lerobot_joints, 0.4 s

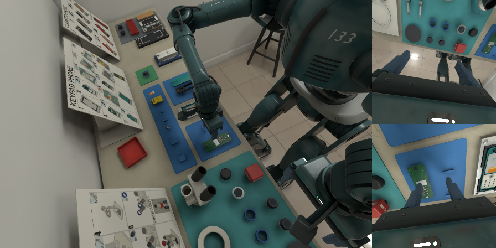R joints 84 23 -98 107 -99 82 -98, 389 -40 47, 0 0 -100, 4 -100 0, 56. L joints -13 122 22 127 119 -77 44, 330 298 230, 0 0 -100, 0 -100 0, 110. Torso joints 342. Base. Camera 516 289 665, -8 -54 -84, -92 37 -15
{"right_j1.pos": 83.6, "right_j2.pos": 23.4, "right_j3.pos": -97.5, "right_j4.pos": 106.7, "right_j5.pos": -98.5, "right_j6.pos": 82.1, "right_j7.pos": -98.2, "right_grip.pos": 51, "left_j1.pos": -12.8, "left_j2.pos": 121.5, "left_j3.pos": 22.4, "left_j4.pos": 127.3, "left_j5.pos": 119.0, "left_j6.pos": -77.2, "left_j7.pos": 43.9, "left_grip.pos": 100, "t1.pos": 342.3, "forward.pos": 0.0, "left.pos": 0.0, "turn_left.pos": 0.0}

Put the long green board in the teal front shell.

{"right_j1.pos": 82.3, "right_j2.pos": 16.5, "right_j3.pos": -97.9, "right_j4.pos": 103.5, "right_j5.pos": -99.9, "right_j6.pos": 81.9, "right_j7.pos": -95.2, "right_grip.pos": 51, "left_j1.pos": -12.8, "left_j2.pos": 121.5, "left_j3.pos": 22.4, "left_j4.pos": 127.3, "left_j5.pos": 119.0, "left_j6.pos": -77.3, "left_j7.pos": 43.9, "left_grip.pos": 100, "t1.pos": 342.3, "forward.pos": -0.1, "left.pos": -0.1, "turn_left.pos": 0.0}
